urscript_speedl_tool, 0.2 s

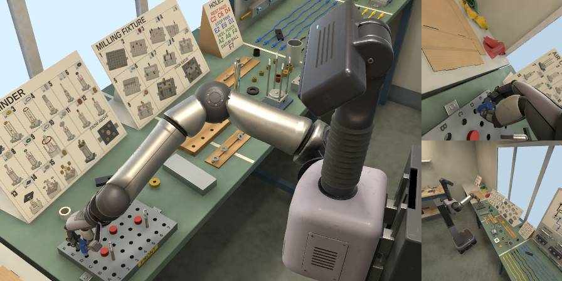R -301 909 699, -1 100 0, -94 -1 35, 9, tips 12 28 104, 20 50 105, 5 49 105, -8 37 47. Base. Camera 1819, 0 65 76, 100 1 0

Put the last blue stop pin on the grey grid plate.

speedl(in_tool([-0.006, -0.002, 0.004, -0.12, 0.03, 0.00]), a=5)
rq_move(255)
set_thumb([0.000, 0.000, 0.000])
set_index([0.000, 0.000, 0.000])
set_middle([0.000, 0.000, 0.000])
set_ring([0.000, 0.000, 0.000])
set_base([0.000, 0.000, 0.00])
